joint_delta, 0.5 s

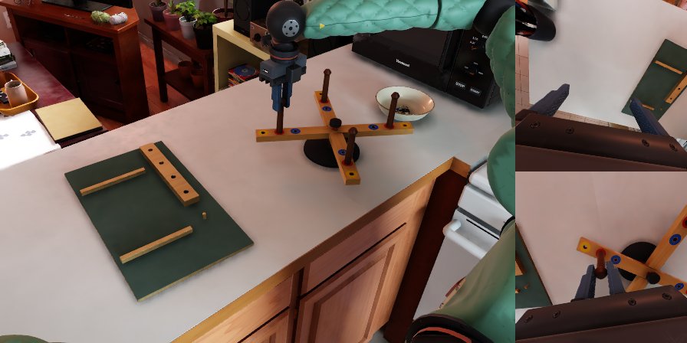R joints 118 46 -107 108 -71 88 60, 732 -198 1065, 0 0 -100, -3 -100 0, 20. L joints 132 52 -117 75 112 -103 19, 827 523 1243, 0 0 -100, 0 -100 0, 110. Torso joints 556. Camera 44 547 1655, 56 -55 -62, -69 -73 2

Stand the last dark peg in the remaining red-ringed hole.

R501499501498502503500516 L500501500501500500500500
